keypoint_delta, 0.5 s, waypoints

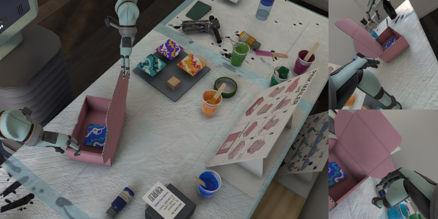R -246 926 477, 21 98 -1, 98 -21 -7, 34, tips 13 16 105, 18 62 105, 3 62 105. L -102 978 887, 0 100 0, -6 0 100, 81, tips 11 12 103, 20 -107 94, 4 -108 101. Base. Camera 1089, 4 82 57, 100 -5 0

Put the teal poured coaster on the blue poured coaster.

R500500500505500499496502499t500500500i500500500m501500499 L543501533464499492534500509t500500500i500500500m500499500 B500500500
